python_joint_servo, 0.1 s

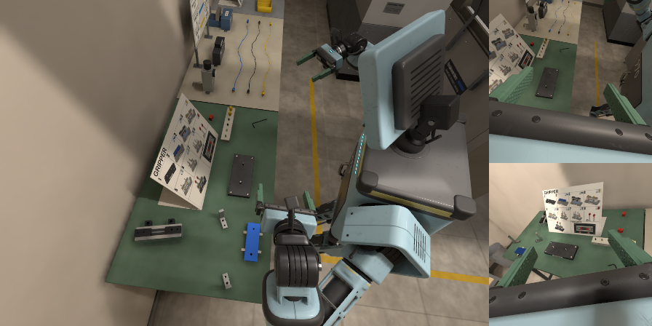R joints 13 70 34 131 -72 62 -2, 375 -307 402, 64 68 -36, 71 -70 -9, 110. L joints 47 61 19 129 -56 86 -11, 292 263 441, 30 -84 -44, -95 -30 -8, 110. Torso joints 507. Base. Camera 313 546 984, 16 -50 -85, -91 -40 6
right.servo_j([0.232, 1.220, 0.591, 2.286, -1.263, 1.086, -0.033])
right.gripper.move(0.110)
left.servo_j([0.826, 1.061, 0.324, 2.259, -0.972, 1.507, -0.191])
left.gripper.move(0.110)
torso.move(0.507)
base.move(0.000, 0.000, 0.000)

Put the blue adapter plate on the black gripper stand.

right.servo_j([0.230, 1.215, 0.596, 2.284, -1.261, 1.092, -0.037])
left.servo_j([0.830, 1.063, 0.321, 2.264, -0.972, 1.503, -0.187])
base.move(0.005, 0.008, -0.029)
